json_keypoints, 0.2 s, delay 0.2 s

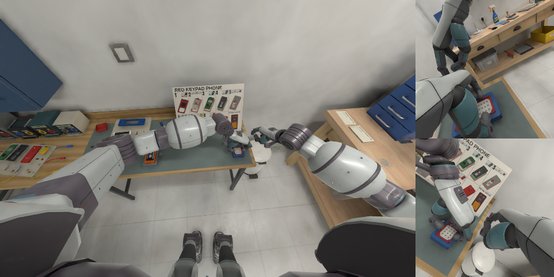R 532 -279 97, -1 0 -100, 98 18 -1, 0, tips 44 96 117, 40 136 149, 7 50 80. L 525 -166 23, -10 -2 -99, -17 99 0, 24, tips 24 -28 133, 25 -89 135, 8 -54 93. Base. Head 2 56. Camera 111 2 758, 56 2 -83, 3 -100 0
{"right": {"points": [532.6, -279.2, 216.6, 521.7, -280.8, 96.7, 541.4, -277.3, 96.5], "thumb": [44.2, 95.9, 116.9], "index": [39.8, 136.1, 149.4], "middle": [7.3, 49.7, 80.2]}, "left": {"points": [536.8, -164.3, 141.9, 521.0, -144.9, 22.5, 528.5, -187.8, 22.5], "thumb": [24.2, -27.7, 133.4], "index": [25.1, -88.9, 135.3], "middle": [8.4, -54.4, 92.7]}, "base": [0.0, 0.0, 0.000], "head": [0.034, 0.977]}

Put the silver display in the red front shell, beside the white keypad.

{"right": {"points": [532.6, -279.2, 216.6, 521.5, -280.9, 96.7, 541.7, -277.2, 96.5], "thumb": [44.2, 95.8, 116.9], "index": [39.9, 135.9, 149.4], "middle": [7.3, 49.7, 80.1]}, "left": {"points": [535.0, -153.9, 165.0, 519.1, -134.4, 45.7, 526.6, -177.5, 45.7], "thumb": [24.0, -27.8, 133.4], "index": [24.4, -88.5, 135.2], "middle": [8.4, -54.4, 93.0]}, "base": [0.0, 0.1, 0.000], "head": [0.032, 0.977]}
